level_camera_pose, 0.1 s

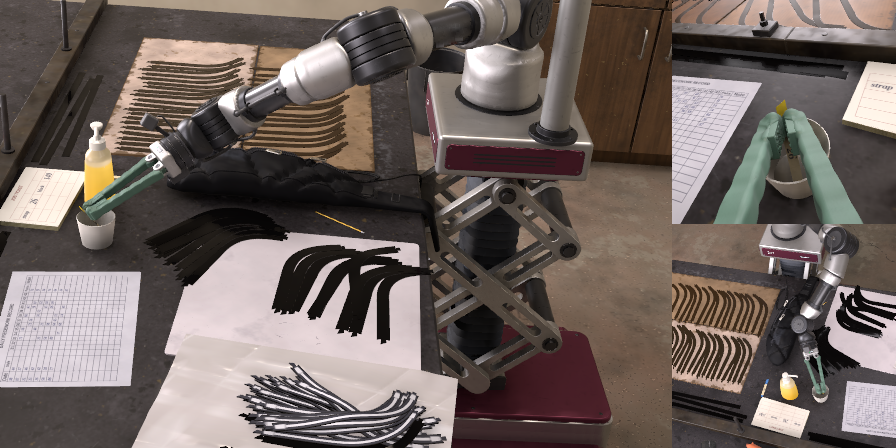R -346 968 1613, -77 47 -44, -50 0 87, 0. Camera 1037, 4 52 86, 100 -7 0
R413742653423547456450500587000

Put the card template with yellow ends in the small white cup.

R413742653423547456450500587015
